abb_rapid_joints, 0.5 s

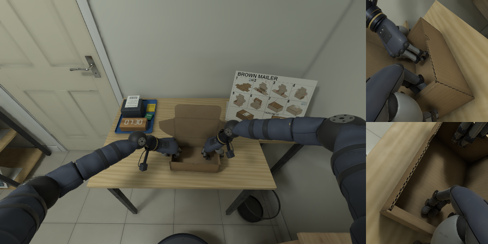R joints 76 31 -118 77 99 -37 -42, 517 -160 25, -2 -30 -95, 14 94 -30, 45, tips 15 16 124, 24 75 124, 6 77 125, -10 41 62, -22 40 56. L joints 39 32 -64 84 -101 41 118, 515 47 48, 25 -13 -96, -2 99 -14, 12, tips 16 -30 124, 23 -57 125, 6 -57 125, -10 -43 58, -22 -41 53. Torso joints 788. Base. Head 0 48. Camera 125 0 718, 67 0 -74, 0 -100 0
T_ROB_R: MoveAbsJ [75.8,31.2,-117.8,77.0,99.2,-36.7,-41.9], vmax, fine, tool0;
T_ROB_R: g_MoveTo 44.9;
T_ROB_R: Set_thumb [15.2,16.1,124.0];
T_ROB_R: Set_index [23.5,75.3,124.2];
T_ROB_R: Set_middle [6.3,76.7,124.5];
T_ROB_R: Set_ring [-9.7,40.8,61.9];
T_ROB_R: Set_little [-21.6,39.6,56.2];
T_ROB_L: MoveAbsJ [38.9,31.8,-64.3,84.2,-100.7,41.3,117.6], vmax, fine, tool0;
T_ROB_L: g_MoveTo 11.9;
T_ROB_L: Set_thumb [15.7,-30.3,124.4];
T_ROB_L: Set_index [22.9,-57.4,124.6];
T_ROB_L: Set_middle [6.1,-57.1,124.6];
T_ROB_L: Set_ring [-9.7,-42.5,57.6];
T_ROB_L: Set_little [-21.9,-40.8,53.0];
Set_torso [787.5];
Set_base [0.0,0.0,0.0];
Set_head [-0.1,47.9];

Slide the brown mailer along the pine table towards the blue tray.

T_ROB_R: MoveAbsJ [75.2,30.5,-117.8,75.5,99.4,-36.8,-42.6], vmax, fine, tool0;
T_ROB_R: g_MoveTo 51.1;
T_ROB_R: Set_thumb [15.2,15.0,124.0];
T_ROB_R: Set_index [23.5,85.6,125.2];
T_ROB_R: Set_middle [6.3,76.9,124.6];
T_ROB_R: Set_ring [-9.7,40.2,63.1];
T_ROB_R: Set_little [-21.4,39.5,57.7];
T_ROB_L: MoveAbsJ [39.0,31.1,-64.2,82.4,-99.4,41.5,116.2], vmax, fine, tool0;
T_ROB_L: g_MoveTo 0.0;
T_ROB_L: Set_thumb [16.4,-37.9,122.7];
T_ROB_L: Set_index [22.9,-56.9,124.4];
T_ROB_L: Set_middle [6.0,-57.0,124.7];
T_ROB_L: Set_ring [-9.8,-42.1,58.5];
T_ROB_L: Set_little [-21.0,-40.6,52.5];
Set_base [18.0,0.0,0.0];
Set_head [-0.2,48.0];
